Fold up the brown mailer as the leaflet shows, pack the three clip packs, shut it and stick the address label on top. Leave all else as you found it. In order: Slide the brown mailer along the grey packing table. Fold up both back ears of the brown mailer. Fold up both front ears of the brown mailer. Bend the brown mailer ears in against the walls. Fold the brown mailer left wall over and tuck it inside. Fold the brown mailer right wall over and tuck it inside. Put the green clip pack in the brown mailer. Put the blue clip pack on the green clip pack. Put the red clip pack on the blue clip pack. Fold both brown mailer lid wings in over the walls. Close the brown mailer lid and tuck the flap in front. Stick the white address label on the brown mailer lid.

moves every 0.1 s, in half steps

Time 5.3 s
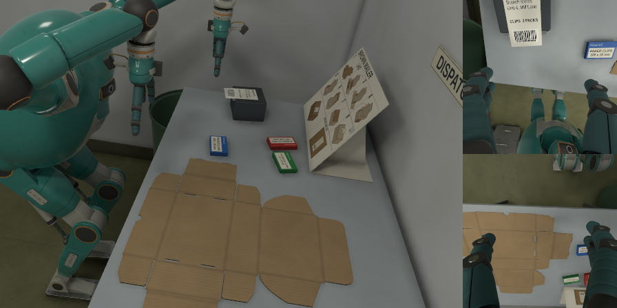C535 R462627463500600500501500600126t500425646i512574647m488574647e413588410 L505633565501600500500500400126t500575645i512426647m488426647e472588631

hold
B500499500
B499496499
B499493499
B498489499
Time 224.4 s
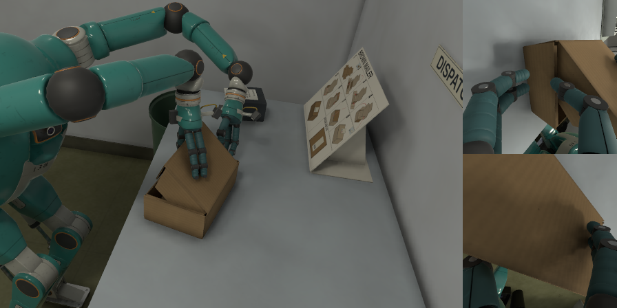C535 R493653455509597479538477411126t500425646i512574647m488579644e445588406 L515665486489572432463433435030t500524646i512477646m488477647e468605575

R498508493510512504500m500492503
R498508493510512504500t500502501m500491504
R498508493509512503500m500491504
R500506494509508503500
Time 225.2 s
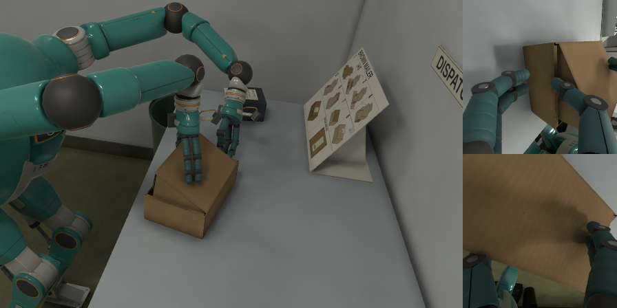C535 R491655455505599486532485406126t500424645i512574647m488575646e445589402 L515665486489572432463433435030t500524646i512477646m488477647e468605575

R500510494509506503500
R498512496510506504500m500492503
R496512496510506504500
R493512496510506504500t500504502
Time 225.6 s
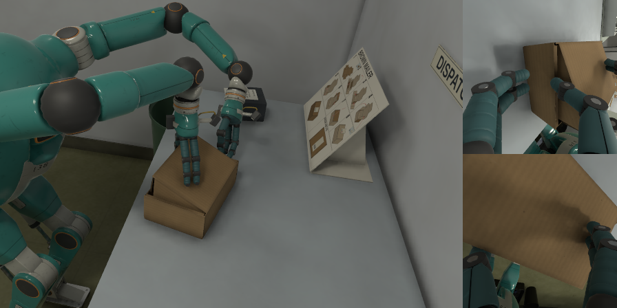C535 R490656455504599489532489406126t500424645i512574647m488576646e445590400 L515665486489572432463433435030t500524646i512477646m488477647e468605575

R489512498512506505500m500491503
R487514499513506504500
R486512501513506504500t500502501m500491503
R490508502512504505500t500499500m500492502
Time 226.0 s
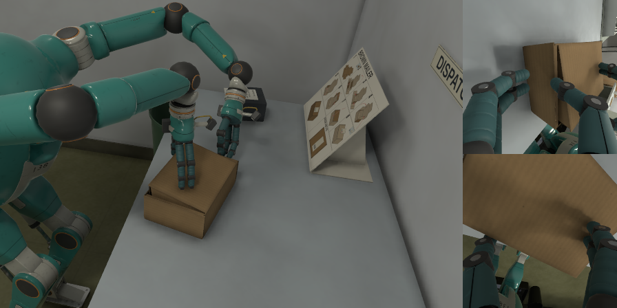C535 R487658455502600495530495405126t500428647i512574647m488573647e444592396 L515665486489572432463433435030t500524646i512477646m488477647e468605575

R492508503510502504500t500498499 Lt500490497
R496510502510502504500t500498499
R500508500510502504500m500496501
R501508499509502503500t500499499m500497501
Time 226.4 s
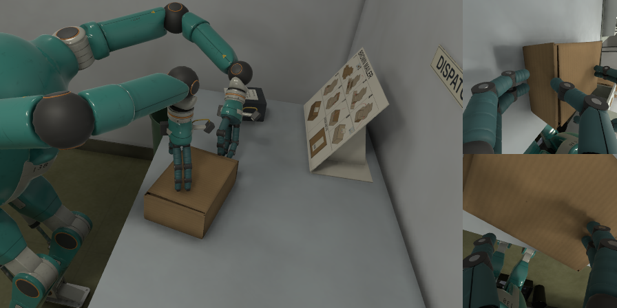C535 R486660456499600501530501404126t500426646i512574647m488571647e444593394 L515665486489572432463433435030t500524645i512477646m488477647e468605575

R500510500509500503500m500497501
R500508500509500503500m500498501
R500506500m500499501
R501508499506500503500
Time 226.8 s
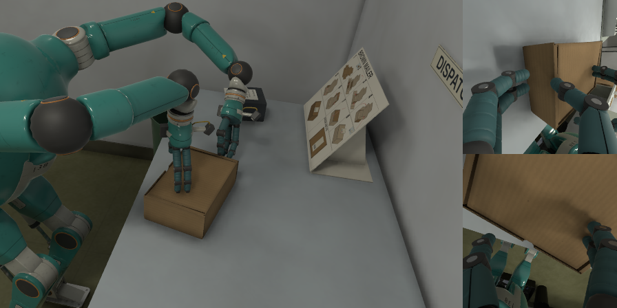C535 R485660456499600505530505405126t500425645i512575646m488572647e444594392 L515665486489572432463433435030t500524645i512477646m488477647e468605575

R501508499
Ri500498501m500498501
hold
Ri500497501m500499501
hold
Rt500505500i500494501m500496500
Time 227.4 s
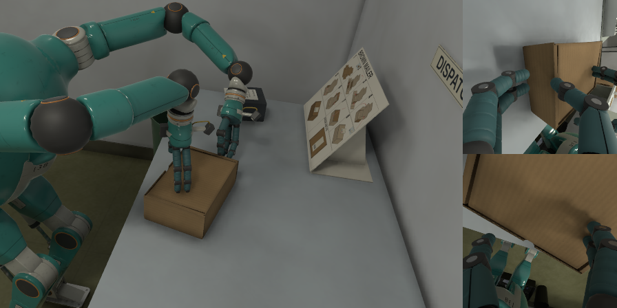C535 R485660456499600505530505405126t500425645i512575646m488573647e444594392 L515665486489572432463433435030t500524645i512477646m488477647e468605575

R503504497t500513500i500487500m500489499 L499514501
R501496496i500487500 L499506504
R498476496t500510500i500486501m500488500 L500484508t500490498e494482500
R498454490503502500500t500507500i500487501m500488500e485476489 L502462518506502497500e487472505
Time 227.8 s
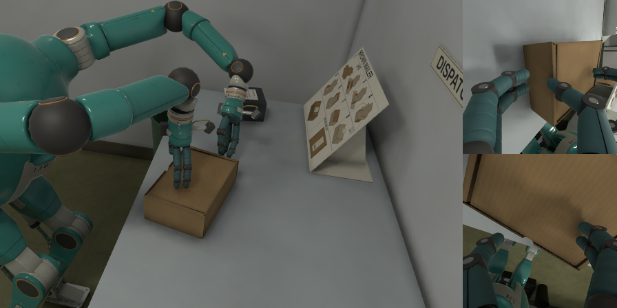C535 R485657455498600506529507405104t500439646i512561647m488561647e443594391 L515663487488574433463434434022t500516644i512477646m488477647e468604575

R497442468500508500500t500505500i500487500m500488500e475470477 L500442538509508487500t500499500
R495446441500518500500t500505500i500488500m500488500e469472463 L495442564517516475500t500507502
R498468414497530500500t500505500i500489500m500488500e460482446 L486464588528524464500t500509502
R500490394496540502500t500507500i500488500m500488500 L481482605535530453500
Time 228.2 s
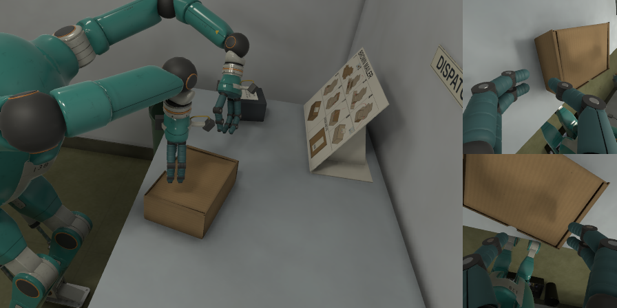C535 R485648441499600505513505401084t500445646i512547647m488546647e436588384 L513653503497585447442455432028t500522645i512477646m488477647e461596582

R501500384496546502500t500508500i500488500m500488500 L479492614539534449500
R500502383494548500500t500509500i500488500m500488500 L478492615540534448500
R501504387494546500500t500509500i500488500m500488500 L476494614540534448500
R502504395493542502500t500509500i500489500m500489500e460500460 L478494615539536446500
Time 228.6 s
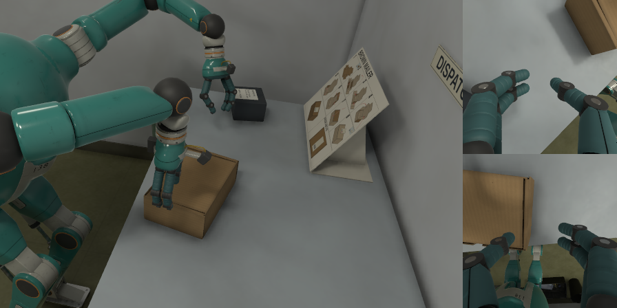C535 R485649415500600502478502402060t500456646i512532647m488532647e426590370 L509652528523593471417503444029t500524645i512477646m488477647e446596597

R503502421496530502500t500509500i500495500m500495500 L479496614540536448500
R502500450497520500500t500511500i500495500m500495500 L478496615539534449500
R500502476t500512500 L479498617539534449500
Rt500501500i500498500m500498500 L479498617538534448500e373572552
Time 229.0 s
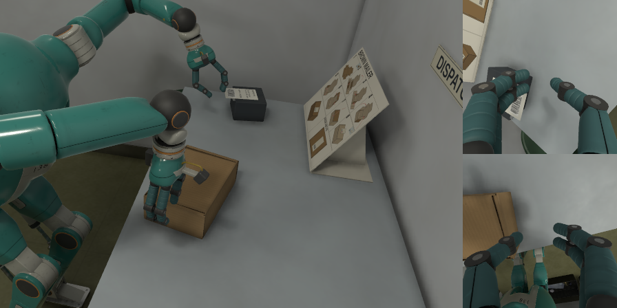C535 R485649406500600501466501406041t500468646i512527647m488526647e422590366 L505651554553584487417549474030t500524645i512477646m488477647e423606611

Rt500504499i500495499m500496499 L479496614538532448500e364578538
Ri500499500m500499500 L480498604536530452500e362570522
Rt500507499i500497499m500497499 L485500578527522465500e391536506
Rt500503500i500502500m500501500 L491500551518514478500e428512499
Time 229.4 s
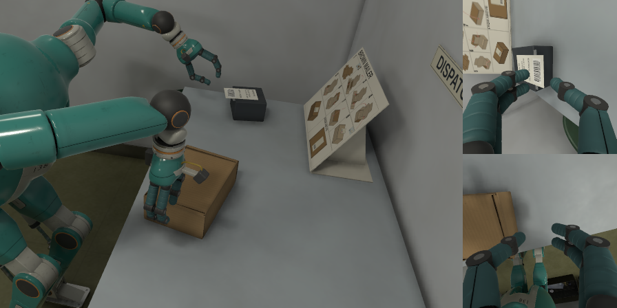C535 R485649406500600500466500406036t500471645i512524646m488524646e422590366 L501650573575566492434575503030t500524645i512477646m488477647e396619616

Rt500501500i500499500m500499500 L497498524510508490500e466502498
Rt500501501i500502501m500502501 Le490498499
hold
Rt500501500i500501500 L500502500
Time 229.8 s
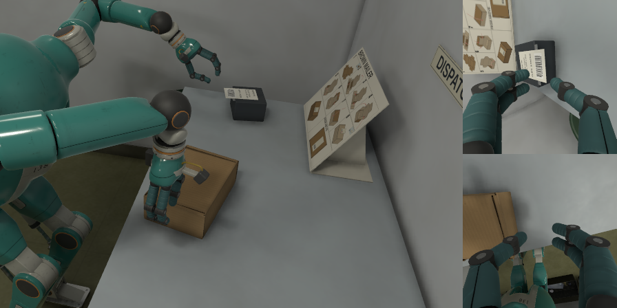C535 R485649406500600500466500406036t500473646i512526647m488526647e422590366 L501650575576564492436577507030t500524645i512477646m488477647e391619616

L503502500t500496500i500504500m500505500
L510516498t500495500i500505500
L521534495t500495500m500505500
L534552493t500495500i500505500m500505500
